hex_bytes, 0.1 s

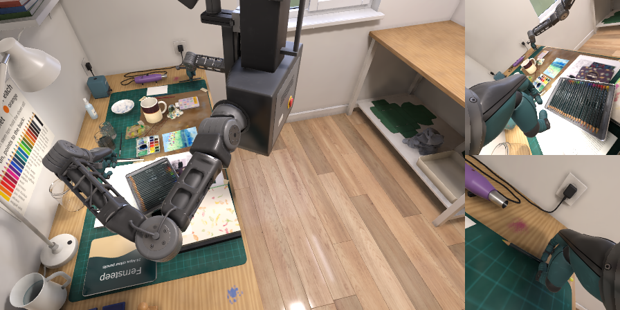R -314 920 1488, 0 100 -1, -22 1 98, 0, tips 18 37 105, 20 54 107, 6 44 63, -10 42 56. L -456 693 558, 1 100 0, -8 0 -100, 6, tips 18 -32 107, 18 -63 108, 6 -44 74, -10 -40 66. Base. Camera 1678, -3 75 67, 100 5 0

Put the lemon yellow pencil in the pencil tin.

804804721800800800FFF800800800800800800800800800800800800800800800800800800EEF800800800800800800800800800800800800800800800
